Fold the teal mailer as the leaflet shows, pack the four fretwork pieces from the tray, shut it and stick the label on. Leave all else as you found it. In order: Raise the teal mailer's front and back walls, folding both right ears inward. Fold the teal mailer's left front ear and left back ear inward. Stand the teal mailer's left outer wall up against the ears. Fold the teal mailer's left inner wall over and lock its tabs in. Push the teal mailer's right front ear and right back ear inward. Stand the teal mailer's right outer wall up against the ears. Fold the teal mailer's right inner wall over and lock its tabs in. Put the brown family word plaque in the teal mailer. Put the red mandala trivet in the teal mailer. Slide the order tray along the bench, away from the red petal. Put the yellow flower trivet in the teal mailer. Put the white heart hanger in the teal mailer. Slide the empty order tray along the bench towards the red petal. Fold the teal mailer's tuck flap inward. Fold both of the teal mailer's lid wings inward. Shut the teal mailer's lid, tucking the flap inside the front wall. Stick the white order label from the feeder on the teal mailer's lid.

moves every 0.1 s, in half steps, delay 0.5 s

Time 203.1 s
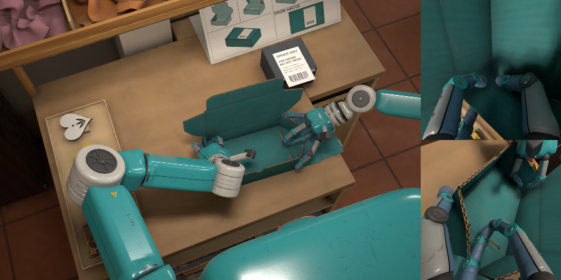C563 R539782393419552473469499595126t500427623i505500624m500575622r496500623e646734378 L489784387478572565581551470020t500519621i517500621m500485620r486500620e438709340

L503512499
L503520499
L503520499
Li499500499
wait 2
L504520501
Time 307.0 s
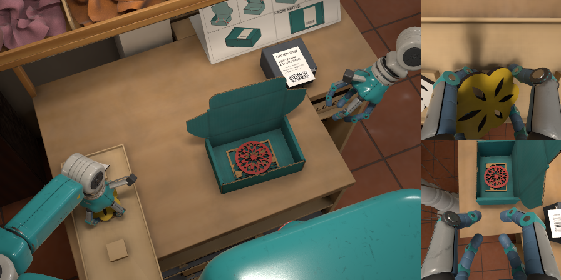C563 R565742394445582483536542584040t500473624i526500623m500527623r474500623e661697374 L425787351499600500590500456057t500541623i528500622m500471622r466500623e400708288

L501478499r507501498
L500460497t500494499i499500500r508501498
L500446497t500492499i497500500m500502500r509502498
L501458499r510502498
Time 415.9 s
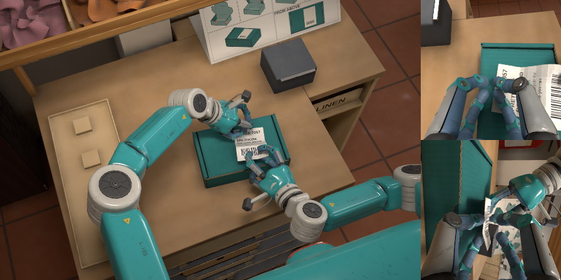C563 R517763374453525585549427548033t500476623i522500622m500522622r477500622e609765355 L513771400563576517570455445013t500513623i514500623m500487623r487500623e448709329

Rt500504499
hold
hold
Rt500501500
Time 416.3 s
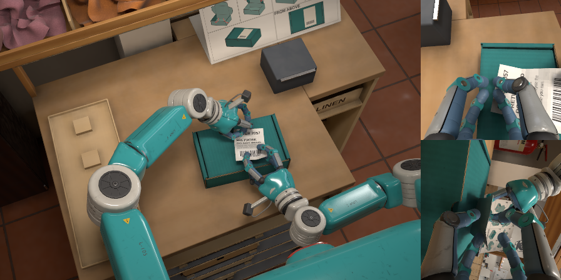C563 R517763375453515587544419538039t500472624i524500623m500524623r476500623e609763357 L513771400563576517570454445013t500513623i514500623m500487623r487500623e447709329

R499500502 Lm500484505
R499502504
hold
hold
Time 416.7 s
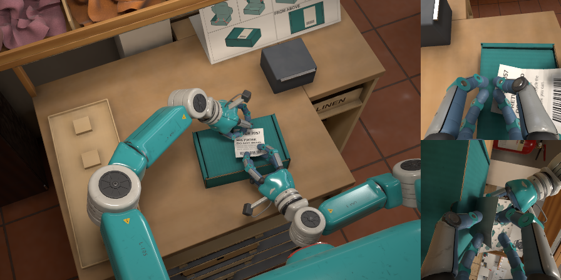C563 R517763375453515587544419538037t500474623i524500623m500525623r475500623e609763356 L513771400563576517570454445013t500513623i514500623m500487623r487500623e447709330

Lr484500505
hold
R500498500499500502500
R497498501494504504500
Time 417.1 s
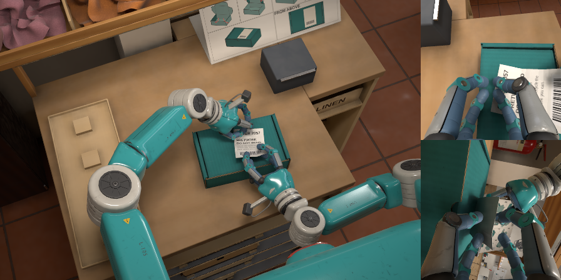C563 R517764375453515587544419538036t500475623i524500623m500525623r475500623e609763356 L513771400563576517570454445013t500513623i514500623m500487623r487500623e447709330

R497498503487508508500
R496500505484510509500
R496498505484510509500
R497498503484510509500
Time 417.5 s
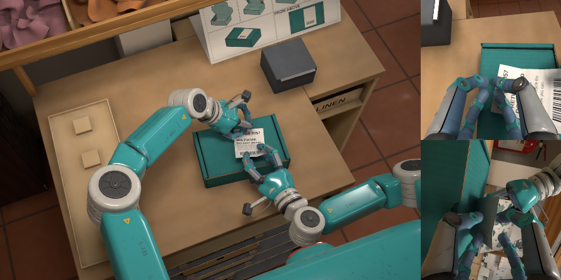C563 R517764375453515587545419538036t500475623i524500623m500525623r475500623e609764356 L513771400563576517570454445013t500513623i514500623m500487623r487500623e447709330

R497498503484510509500e484504490
R497498503484510509500 Lm500483505r483500505
R496498505484510509500
R497500503484510509500
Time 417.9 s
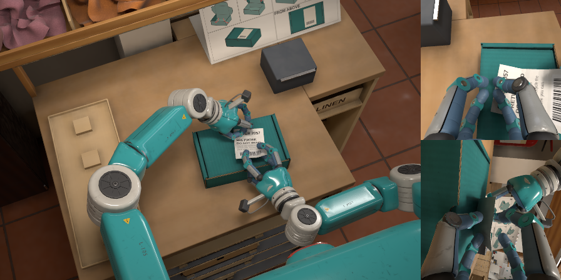C563 R517764376458522588552427543036t500475623i524500623m500525623r475500623e606766354 L513771400563576517570454445013t500513623i514500623m500487623r487500623e447709330

R497498503487510508500
R497498503492506506500
hold
Lm500483506
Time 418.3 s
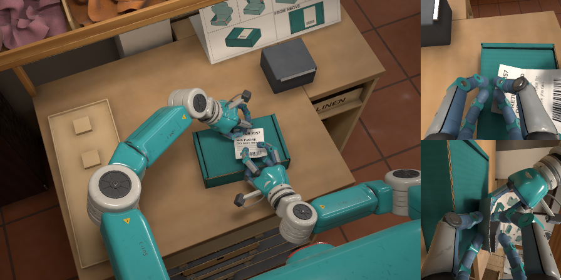C563 R516764376462530588561436548036t500475623i524500623m500525623r475500623e603767351 L513771400563576517570454445013t500513623i514500623m500487623r487500623e448709329

hold
Rt500505500i495500500m500496500r504500500
R500500500498500499500m500495500 Lr483500505
R498500499496500499500t500505500i494500500m500495500r504500500
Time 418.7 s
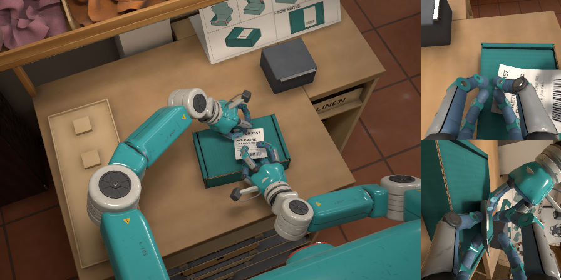C563 R516764377465534587566442549036t500475623i524500623m500525623r475500623e601768349 L513771400563576517570454445013t500513623i514500623m500487623r487500623e448709329

R498500499496500501500t500505500i494500500m500495500r504500500 Lm500482505
R498500499t500505500i494500500m500495500r504500500
R498500499496500499500t500505500i494500500m500495500r505500500
R498500499496500499500t500505500i494500500m500495500r505500500
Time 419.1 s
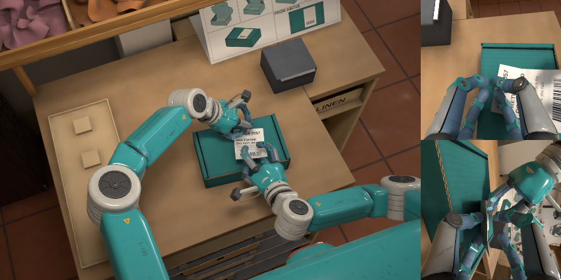C563 R516764377465534587565442549030t500479623i522500623m500522623r477500623e601768349 L513771400563576517570455445013t500513623i514500623m500487624r486500623e447709329

R498500499496500501500t500505500i494500499m500495500r505500500
R500502500496500501500t500505500i494500499m500495500r505500500
R500502500t500505500i494500500m500494500r505500500
R500500500496500499500t500505500i495500500m500494500r505500500 Lm500482504
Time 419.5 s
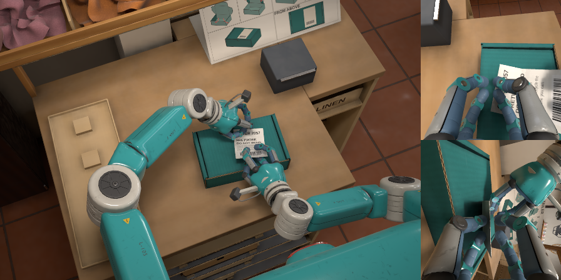C563 R515764376465537586565444551017t500485623i514500624m500516623r483500623e600768349 L513771400563576517570455445013t500513623i514500623m500487624r486500623e447709329

Rt500506500i499500500m500494500r505500500
Rt500506499i500500499m500494499r505500500
R499500502t500502499m500498499r506500500
Rt500505498i495500498m500495498r503500499 Lr483500505
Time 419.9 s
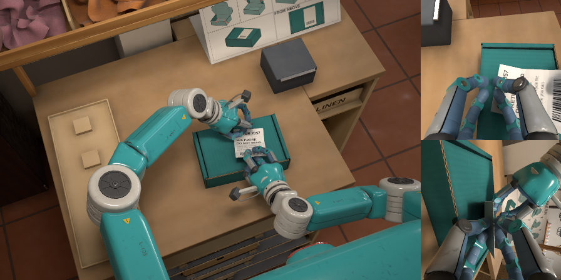C563 R515765376465539585565445552007t500490624i509500624m500511624r487500623e600769348 L513771400563576517570455445013t500513623i514500623m500487624r486500623e447709329

Rt500509495i488500495m500489494r508500495
Rt500512493i485500492m500485491r512500491
Rt500512493r512500492
hold
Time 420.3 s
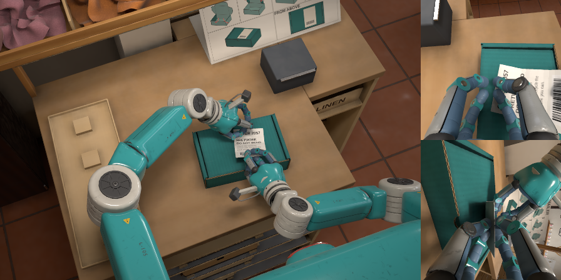C563 R515765375465540585565445553002t500492625i510500624m500508625r491500624e599769348 L513771400563576517570455445014t500513623i514500623m500486623r486500623e448709329

Rm500485492r512500493 L497516497m500483505
Rm500485491 L497508497
Ri488500493m500486492 L499496497
Rr511500494 L499488497r484500505
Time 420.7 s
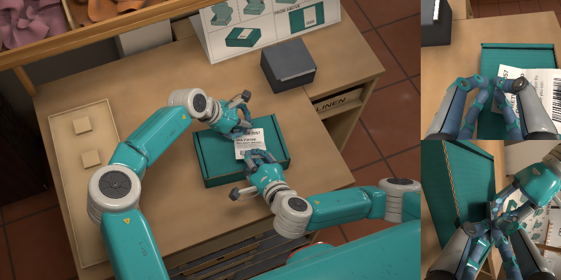C563 R515765376465540585565445553000t500493624i507500623m500507624r493500623e599769348 L513771400563576517570454445014t500513623i514500623m500486623r486500623e448709329

L493482495m500488503
L470486488m500494502r493500502e476484490
Rt500512493i487500492m500484490r513500492 L448490480500502500500m500504499r499500500e459484477
Rt500511494i488500493m500486491r511500493 L435492475m500512497r511500497
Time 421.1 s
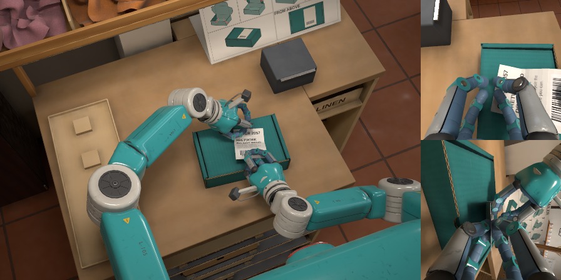C563 R515765376465540585565445553000t500494624i507500623m500507624r493500623e599769348 L513770400562576516570454445019t500513623i514500623m500481625r482500625e447708329

L437494474500502500500m500513496r514500496
L458500481m500510497r512500496
L480506491
L489512494
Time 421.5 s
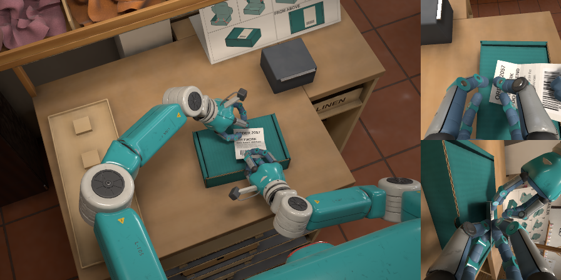C563 R515765376465540585565445553000t500494624i507500623m500507624r493500623e599769348 L507768397562577516570455445028t500514623i514500623m500472627r472500628e442705327

L491512495
L495514496
L499514497
L501510498
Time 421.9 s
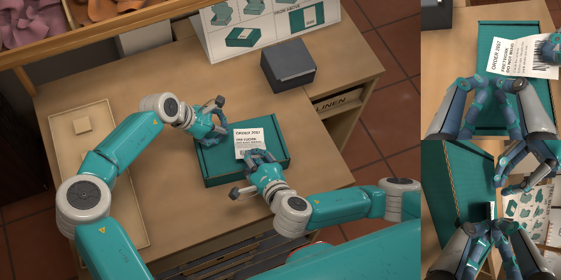C563 R515765376465540585565445553000t500494624i507500623m500507623r493500623e599769348 L497768394562577515569455444015t500514623i514500623m500485624r485500624e435705322

hold
Lm500498501
Lm500497501
Lr498500501
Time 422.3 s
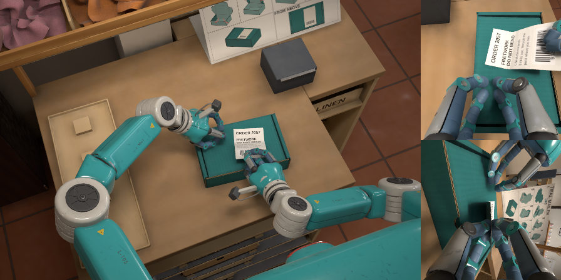C563 R515765376465540585565445553000t500494624i507500623m500507623r493500623e599769348 L496771393562577515569455444013t500513623i514500623m500487623r487500623e435707322

R501492503 Lm500496501r497500501
R501488504
R501486504e499492510 Lm500495502
R499486504m499486493r511500494 Lr496500502
R500486506
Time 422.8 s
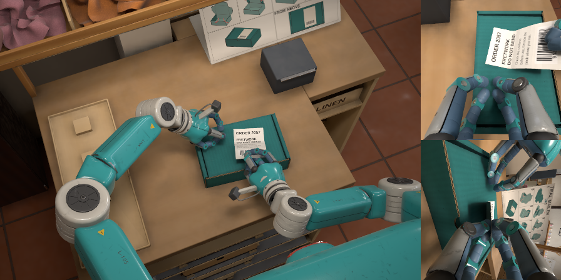C563 R515765376465540585565445553000t500494624i507500623m500507623r493500623e599769348 L496772393562577516569455444012t500513623i514500623m500488622r488500622e435707322

R500486506 Lm500494503
R502486507 Lr495500502
R500488506m499486491r512500493 Lm500493503
R501492504
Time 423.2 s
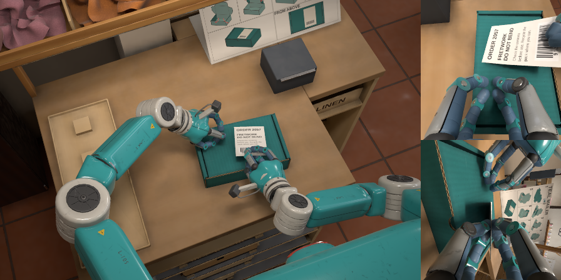C563 R515763377465540585565445553000t500494624i507500623m500507624r493500622e599767350 L496772393562577515569455444012t500513623i514500623m500488622r488500622e435707322

Lm500492503r494500502
Ri489500494m499486492 Lr494500503
hold
Lm500491504
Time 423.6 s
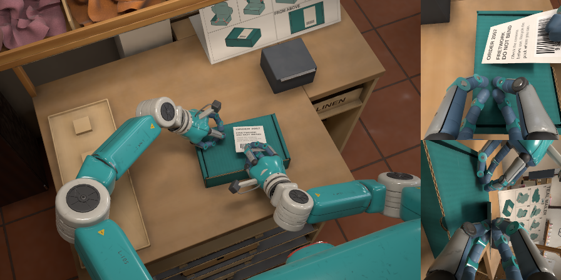C563 R515760379465540585565445553000t500494624i507500623m500506624r493500623e598766351 L496772393562577516569455444012t500513623i514500623m500488622r488500622e435707322

R500498500 Lr493500503
R500494500500498500500t500510495m499486492 L503498499m500491504
R502484501500494500500m499486492 L503486499m500490504
R505480504499488502500m499486492r513500492 L503478499r494500502
R507484505499482502500m499486492 L503476499m500495501r500500499
R509492505500478500500m499486492e543490521 L501476498m500504498r504500498
R510496508500476500500m499486492 L501478498m500507497
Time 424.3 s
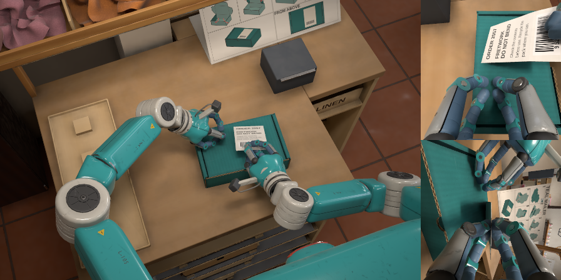C563 R515760379465540585565445553000t500494624i507500623m500507624r493500623e599766351 L496771393562577515569455444012t500513623i514500623m500488623r487500623e435707322

R506496506500482500500m499486492 L500482500r503500499
R504498501500492500500m499486492
Rm499486492 L499496497
Rm498486492
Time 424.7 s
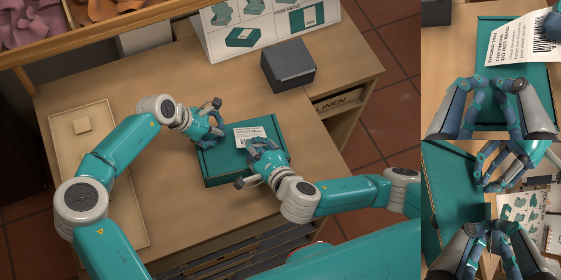C563 R516757380456540580559446560000t500494624i507500623m500507624r493500623e605765354 L496768393562577515569455444021t500513623i514500623m500479626r482500625e434704322

R501498498m498486492
Ri489501494m498486492
Ri489501494m498486492
R501498496i489501494m498486492
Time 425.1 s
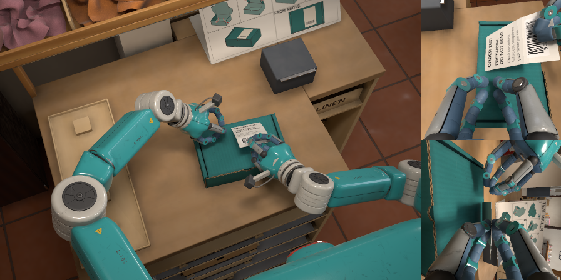C563 R517757381448540575553446565000t500494624i507500623m500507624r493500623e610764356 L496765394562577515569455444015t500514623i514500623m500485623r486500623e434703322

Ri489501494m498487492r514500491
Ri489501494m498487492
Ri489501494m498487492
Ri489501494m498487492
R500496500i490501494m498487492
R498498506500496500500i490501494m498487492 L504496499
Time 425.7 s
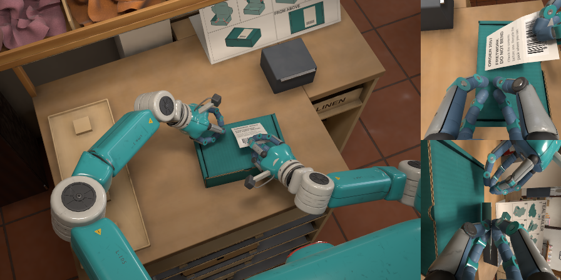C563 R517757381448540575553446565000t500494624i507500623m500507624r493500623e610764356 L496765393562577515569455444014t500513623i514500623m500486623r486500623e434703322

R497498509500492500500i490501494m498487492 L508494501
R498500506m498487492 L508494501
R501504498i490501495m498487493 L508494501
R501510492500498500500i490501495m498487493 L508494501
R503512491i490501495m498487493 L508494501
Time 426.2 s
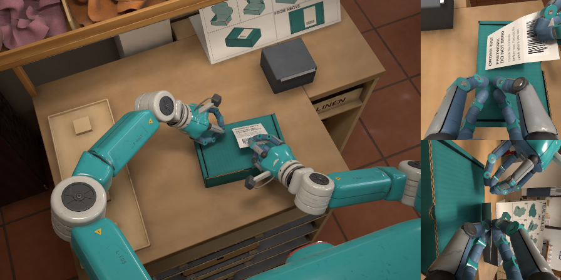C563 R516757381447540575552446566000t500494624i507500623m500507624r493500622e610764356 L496765393562577515569454444014t500513623i514500623m500486623r486500623e434703322

R503514491i489501495m498487493 L508494501
R501516490i489501495m498487493 L512496502
R501520490i490501495m498487493e506506494 L537500509
R503518492i490501494m498487492 L565506514
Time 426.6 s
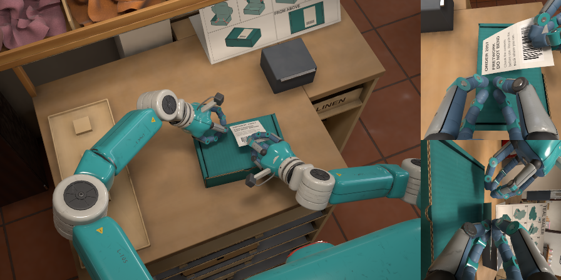C563 R516758382445540573550446567000t500494624i507500623m500507624r493500622e612764356 L498765394562577515569454444014t500513623i514500623m500486623r486500623e435703322

R504514495i490501494m498487492 L569512515
R501510496i490501495m498487493 L556518511
Ri490501495m498487493 L530522506
R501498498i490501495m498487493 L510524501
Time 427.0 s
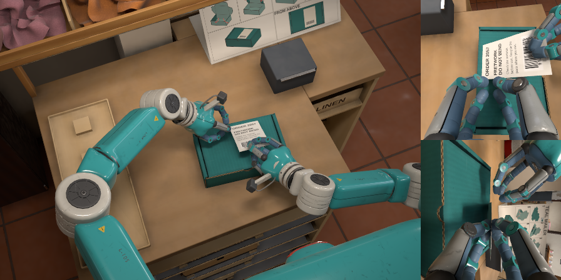C563 R516762380445541573550446568000t500494624i507500624m500507624r493500622e613765354 L500764395562577515569454444014t500513623i514500623m500486623r486500623e438703324

Ri490501495m498487493 L501520498
Ri490501495m498487493r514501491 L501516498
Ri490501495m498487493 L501514498
Ri490501494m498487492 L501516498
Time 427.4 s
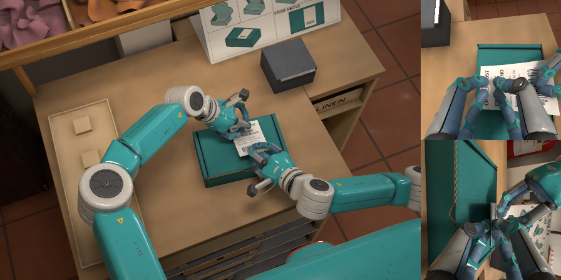C563 R517766379445540573550446568000t500494624i507500624m500507624r493500622e614766353 L514768398562577515569454444014t500514623i514500623m500486623r486500623e446706329

Rt499511494i488501493m498485491r516501490 Lm500496502
Rt499510494i490501494m498487492r515501490 L499514496r495500503
Ri490501495m499487493r515500491 Lm500493504
Ri489501494m498486492r515501490 Lm500492504r493500504
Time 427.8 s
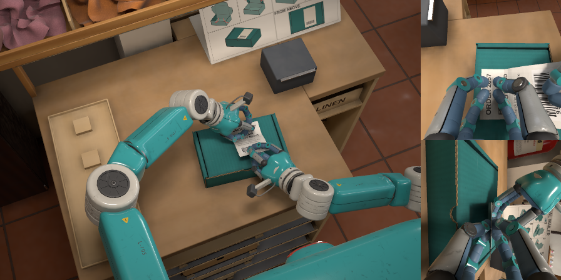C563 R517766379445540573550446567000t500494624i507500624m500507624r493500622e614766353 L514772398563577515569455444011t500513623i514500623m500489622r488500622e447709329

Rt500508496i491501496m499489494r512500493 Lm500491504r492500504
R501494498t500503499i497500499m500496498r504500498 Lm500490505r491500504
Rt500499500i501500500m500501500r499500500 Lm500489505r490500504
R501492498t500498500i502500500m500502500r498500500 Lm500488506r489500505
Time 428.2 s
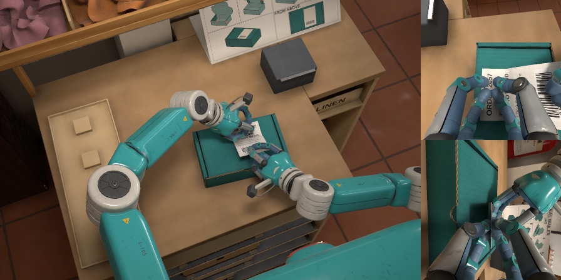C563 R517766379445540573550446567000t500494624i507500624m500507624r493500622e614766353 L514772398563576516569455444009t500513623i514500623m500491621r491500621e447709329

R501492496t500496500i503500500m500503500r497500500 Lm500487506r488500505
R501492496t500495500i504500500m500504500r495500500 Lm500486506r487500505
R502492494t500486499i512500499m500511499r486500500 L501514496m500485506
Rt500484499i510500499r482500500 Lm500484506r486500506
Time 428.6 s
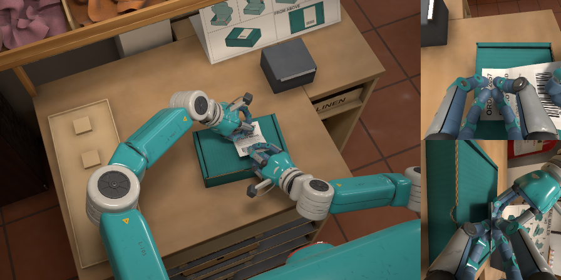C563 R517765379445540573550446567000t500493625i508500624m500507624r493500623e614766353 L514772398563576516569455444009t500513623i514500623m500491621r491500621e447709329

R500492494t500483499i507500499r480500501 Lm500484506r486500506
Rt500483501r479500503 Lm500484505r486500505
R501492492t500483503r478500504 Lm500483505
Rt500488503i499500499m500498499r486500504 Lm500482505r485500505
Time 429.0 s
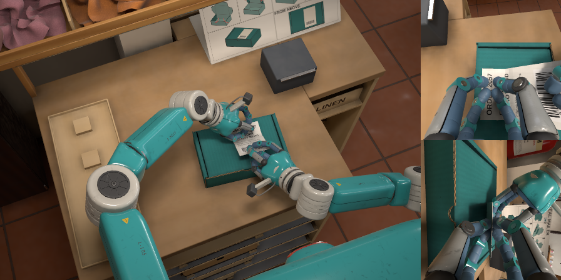C563 R517765379445540573550446567006t500491623i512500624m500511624r491500622e614766353 L514772398563576516569455444009t500513623i514500623m500491622r490500622e447709329

Rt500506500i492500497m500491497r507500499
Rt500515497i487500494m500486493r518500495 Lm500482506r484500505
R501498498t500516496i486500494m500485493r520500494 Lm500481506
R498498493t500508497i492500496m500492496r515500495 Lr483500505
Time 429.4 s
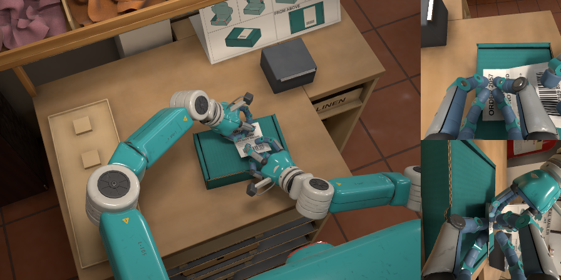C563 R517764379445540573550446568028t500478621i520500623m500519623r479500620e613766353 L514772398563576516569454444011t500513623i514500623m500489622r489500622e447709329

R498498489t500507497i495500498m500496498r516500494 Lm500480506
R498496487t500505498i498500500m500499500r513500495 Lr483500506
R499494485i499500501r511500496 Lm500479506r483500506
R500494483t500503499i501500501m500501501r508500497 Lr482500506
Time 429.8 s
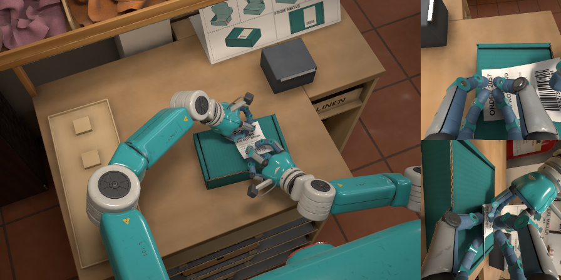C563 R517764379445540573550446567014t500482621i511500619m500510619r478500622e614766353 L514772398563576516569455444011t500513623i514500623m500489622r488500622e447709329

R500494481t500502500i502500502m500503502r506500498 Lm500479506
R502492477t500501500i503500502m500504503r504500499
R503490473i503500502r503500499
R505490472t500501500m500502502e498502495
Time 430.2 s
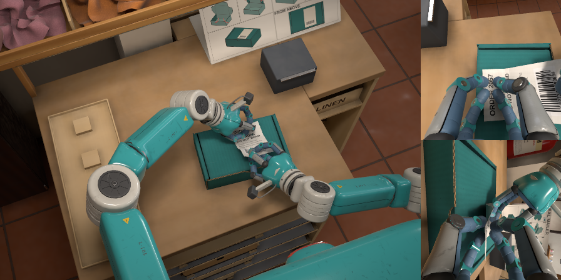C563 R517765378446540574550445567010t500484621i508500618m500507618r481500622e613767353 L514771398563576515569454444012t500513623i514500623m500488622r487500622e447709329

R505492472t500501500i502500501m500502501e498502495 Lm500483505
R505492474r502500499e498504495 Lr487500504
R503494480i501500501m500501501r503500499 Lm500484505
R499494485499498502500 Lm500485505
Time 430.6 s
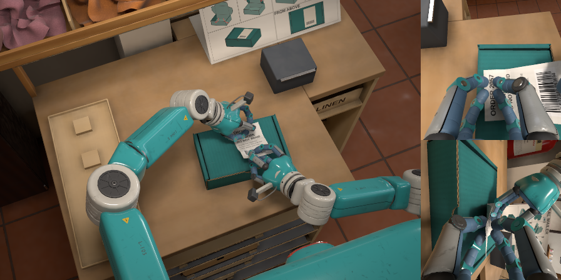C563 R518765376446540574550445567013t500484622i511500621m500510620r481500623e613768351 L514771398563576515569454444015t500513623i514500623m500485623r485500624e447708329

Lm500486505r488500504
R499494491t500497500i507500501m500507501r497500501
Lm500486504r489500503
Rr497500500 Lr490500503
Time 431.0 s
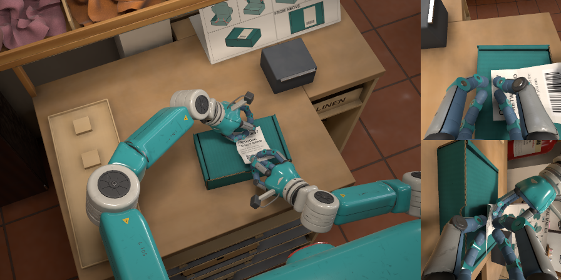C563 R519764372446540574550445567016t500483624i513500622m500512622r483500623e613768351 L515771398563576515569454444017t500513623i514500623m500483624r484500624e447708329

Rt500499500m500503500 Lm500487504
Ri501500500r499500500 L497520497r490500504
Lm500487504r491500504
hold
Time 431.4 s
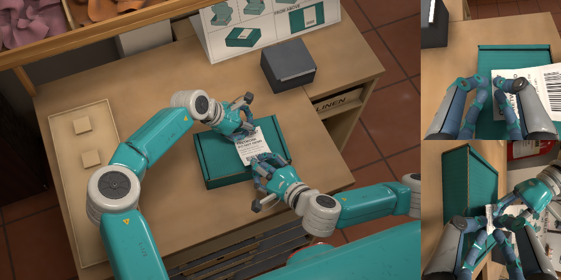C563 R519763370445540573550446567019t500482623i516500623m500515623r483500623e613768350 L514771398563576516569454444016t500513623i514500623m500484624r484500624e447708329

L499500502500500500500m500488504
Lr492500503
Lm500490503
Lm500492502r495500502
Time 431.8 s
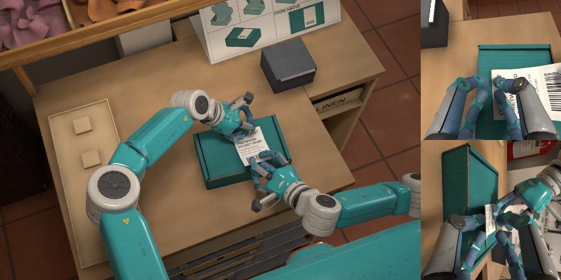C563 R519763370445540573550446567025t500480623i520500623m500519623r481500623e613768351 L514771398563576516569455444015t500513623i514500623m500485624r484500624e447708329

Lm500493501r496500501
Lm500494501r497500501
R501498498 L499504497m500495501r498500500
L498504495499500502500m500496501r499500500
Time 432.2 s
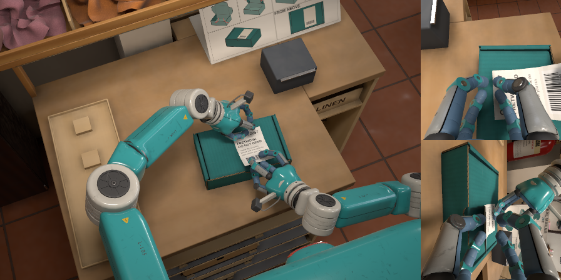C563 R519764370445540573550446567025t500480623i520500623m500519623r480500623e613768351 L514770399563576516569454444018t500513623i514500623m500482625r482500625e447708329

R503496497 L498500493497502501500m500497501
L498490493m500498501r499500500
R500498500 L499482496m500499501r502500500
R499498504 Lm500502499r504500498
R497498508 L501492498m500505498
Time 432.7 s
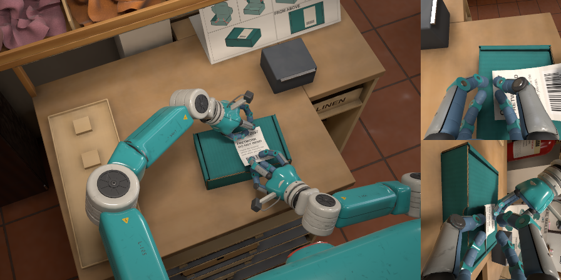C563 R519763370445540573550446567025t500480623i520500623m500519623r480500623e613768351 L514770399563576516569454444018t500514623i514500623m500482625r482500625e447708329

R497498509 Lm500505498
R497498509 Lm500504499
R497496509 Lr501500500
R497496508
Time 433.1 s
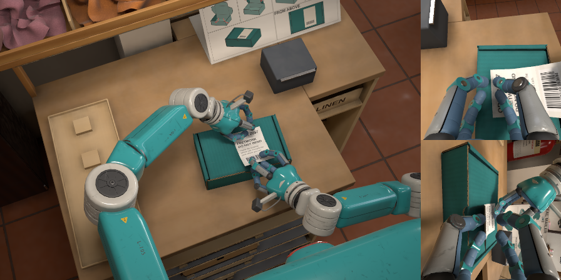C563 R519763370445540573550446567025t500480623i520500623m500519623r480500623e613768351 L514769398563577515569454444020t500514623i514500623m500480625r483500625e446707329

hold
hold
hold
R502498505t500505500i495500500m500495500r505500500 L467494486500498500500
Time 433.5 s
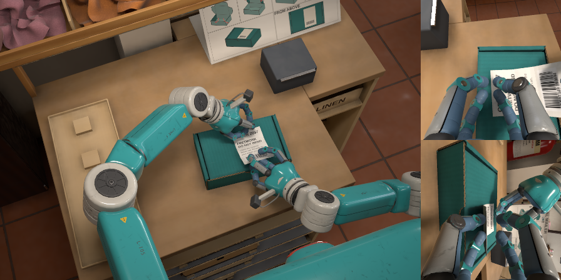C563 R518763373445540573550446567025t500480623i520500623m500519623r480500623e613768351 L514768398563577514569454444015t500514623i514500623m500485623r486500623e446706329

R505500510 L435494475500496500500
R503502510t500506500i495500500m500495500r505500500 L421504473
R504504506t500505500i495500500m500495500r506500500 L428514475
R507504505t500505500i495500500m500495500r506500500 L455518484
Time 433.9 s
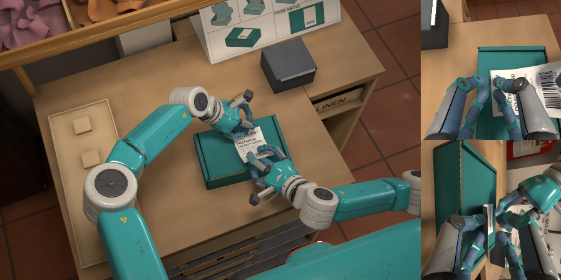C563 R518763374445540573550446567025t500480623i520500623m500519623r480500623e613768352 L514768398563577514569454444014t500513623i514500623m500486623r486500623e446706329

R504502501t500505500i494500500m500495500r506500500 L483516494
R501502498t500506500i494500500m500494500r506500500 L497514497
Rt500506500i494500500m500494500r506500500 L501512498
Rt500506499i494500499m500494499r507500499
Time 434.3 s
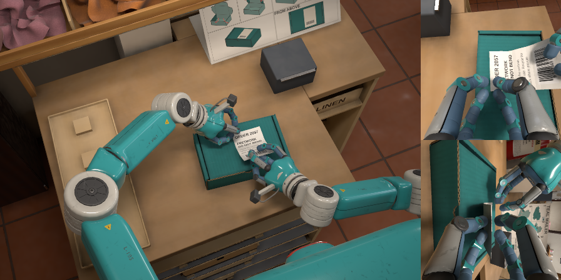C563 R518764376445540573550446567015t500486623i515500623m500515623r485500623e615767352 L501769393562577516570454445014t500513623i514500623m500486623r486500623e435707322

R500500500t500504497i494500496m500494496r506500496 L501510498m500496501r497500501
Rt500508494i488500492m500488492r512500492 Lm500495502r497500502
Rt500512491i483500488m500483488r517500487 Lr496500502
Lm500494503r495500503
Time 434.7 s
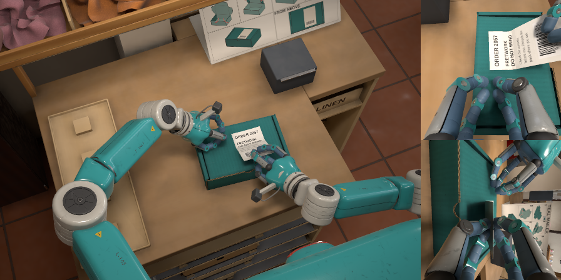C563 R519765376445540573550446567004t500492624i510500624m500509624r491500624e615767352 L497772392563576516570454445011t500513623i514500623m500489622r488500622e434708321

Rt500512493i484500490m500484490r517500489 Lm500493503
Rm500485491 Lm500492503r494500503
Rt500508496i489500494m500490495r511500494 Lm500492504r493500503
R500496500 L501506496m500491504
